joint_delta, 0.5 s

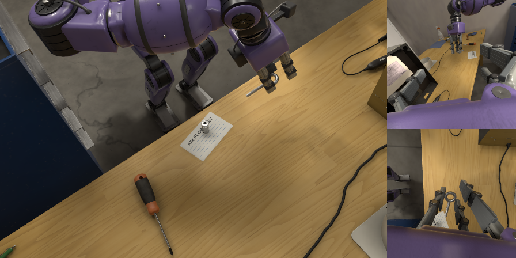R joints 114 62 -66 92 -81 77 -23, 667 -32 162, 7 34 -94, 98 -20 0, 29. L joints 36 51 40 119 111 -76 140, 536 254 285, 48 -85 -20, -88 -47 -11, 128. Torso joints 298. Camera 1051 -440 841, -47 22 -85, 57 82 -10

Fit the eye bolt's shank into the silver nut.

R445601522628437381723493 L500500500500500500500500
